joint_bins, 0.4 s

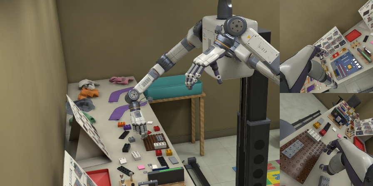R joints 38 40 -70 77 95 -54 -80, 460 -163 58, 0 1 -100, -11 99 1, 40, tips 15 19 125, 24 74 125, 6 74 125, -10 40 66, -22 40 58. L joints -45 66 90 131 92 -98 18, 311 451 537, 0 0 -100, -100 0 0, 96, tips 15 12 123, 21 -106 124, 4 -106 125, -13 -107 122, -28 -104 102. Torso joints 855. Base. Camera 715 1605 948, -14 -93 -34, -98 17 -7

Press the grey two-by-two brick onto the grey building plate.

142 110 137 68 143 95 73 107 128 128 128 128 128 128 128 128 128 128 128 128 128 128 128 128 128 128 128 128 128 128 255 128 128 128 128 128 128 128 128 128 128 128 128 128 128 128 128 128 128 128
